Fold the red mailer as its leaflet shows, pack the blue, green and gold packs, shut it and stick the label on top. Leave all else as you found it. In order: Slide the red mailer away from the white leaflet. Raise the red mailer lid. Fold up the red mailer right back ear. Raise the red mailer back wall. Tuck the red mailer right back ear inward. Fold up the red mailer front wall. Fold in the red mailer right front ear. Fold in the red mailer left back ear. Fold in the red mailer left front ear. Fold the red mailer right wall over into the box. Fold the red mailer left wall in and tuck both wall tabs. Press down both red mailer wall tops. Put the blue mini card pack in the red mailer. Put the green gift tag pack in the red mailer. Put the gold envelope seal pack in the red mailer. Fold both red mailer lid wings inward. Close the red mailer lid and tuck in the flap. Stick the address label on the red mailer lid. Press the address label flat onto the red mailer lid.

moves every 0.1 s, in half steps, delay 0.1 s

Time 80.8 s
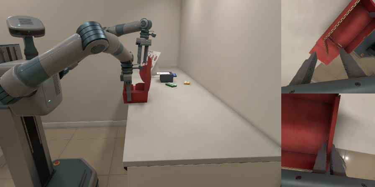C519 R481600497502600500503499400009e451503423 L504551558488599499439492421062e436500593

hold
hold
hold
L502502499
hold
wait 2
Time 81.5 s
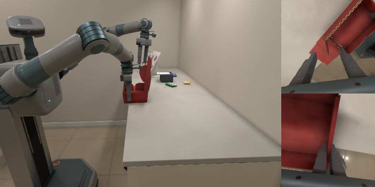C519 R481600497502600500503499400009e451504423 L504551558488599500439492421062e436500593

hold
L496522498
L495544499
L493564500e498520520
L493564500500500500460
L493544497500500500460
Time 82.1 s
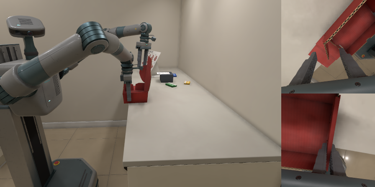C519 R481600497502600499503499400009e451504423 L503559558488599500439493421060e436502595

L496522498500500500460
L497506499500500500478
hold
L497500495
L500500496498506501500
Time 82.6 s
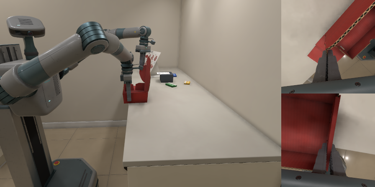C519 R481600497502600499503499400009e451504423 L503563559489599500439493421002e435503598

L505500501497528502500
L513502506494552501500
L518502510491570501500
L520504509489578502500
L521504508489580502500
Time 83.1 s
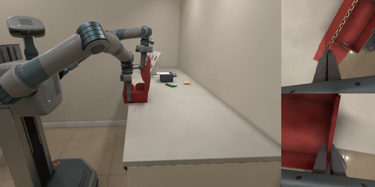C519 R481600497502600499503499400009e451504423 L505563561489599500419491441002e436505598

L524504504489580502500
L524504502489580502500e522518479
L527504498489582502500
L526504493489582502500
L524504490489582502500
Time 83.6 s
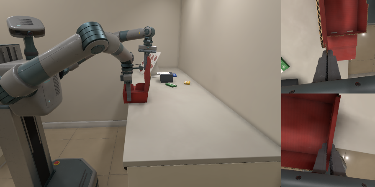C519 R481600497502600499503499400009e451504423 L511564563489599500401489497002e440509595

L525504487489580502500
L523504484489580502500
L522504479489580502500
L519504477489578502500
L516504476489574502500
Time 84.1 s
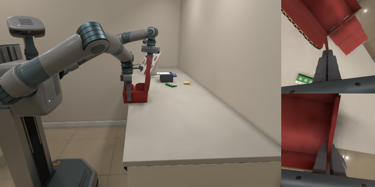C519 R481600497501600499503499400009e451504423 L517564561490599501416491553002e445513590

L514504477490564504500
L507502481493544504500
L502502487497520502500
L492500495500490500500
L488500503503464501500e494494506
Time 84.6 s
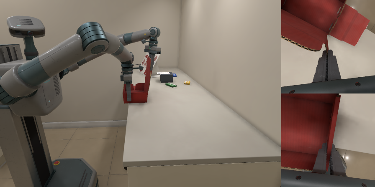C519 R481600497501600500503499400009e451504423 L520565559490599500439493579002e448515586

L481500507504444502500e491490512
L477500509507430503500
L475498508507424503500
L471498506507422503500
L470498504507422503500
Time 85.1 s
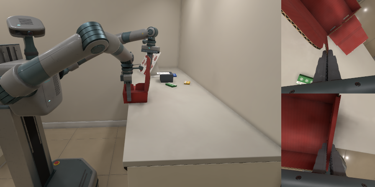C519 R481600497501600499503499400009e451504423 L516564562490600500411491544002e445513590

L471498502507426503532
L479500501504448502500
L488498503501472502528
L496498505
L499498510499496503500
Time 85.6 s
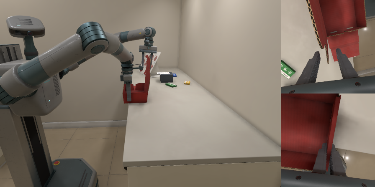C519 R481600497502600500503500400009e451504423 L512564563489599500401489505044e441511595

L493502539501490502500
L484506570501480502500
L461518578495464503500e461510566
L438528564486452508500
L419538540480440513500
